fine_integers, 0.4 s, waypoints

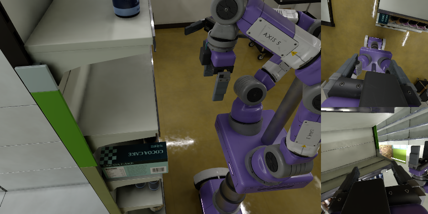R 294 -183 561, 89 46 -7, -46 89 -1, 94. L 293 50 545, 0 0 -100, 0 -100 0, 94. Camera 469 494 950, -4 -68 -74, -100 9 -3
29365,-18303,56146,-4013,16029,3534,9400,29287,5004,54482,31401,1,50,9400

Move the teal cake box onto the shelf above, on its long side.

29502,-17657,55323,-5109,16288,3556,9400,29323,5271,54478,31401,1,50,9400
